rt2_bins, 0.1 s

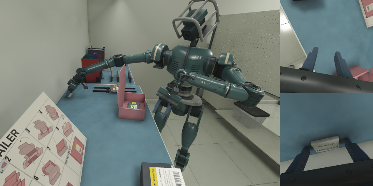R 446 -760 16, 30 -43 -85, 82 57 1, 84. L 495 1 164, 41 -22 -89, 4 -96 26, 40. Base. Camera 1077 189 532, -81 -42 -41, -50 86 9

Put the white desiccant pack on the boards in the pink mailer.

0 128 128 128 128 128 128 59 128 128 128 128 128 128 162 128 128 128
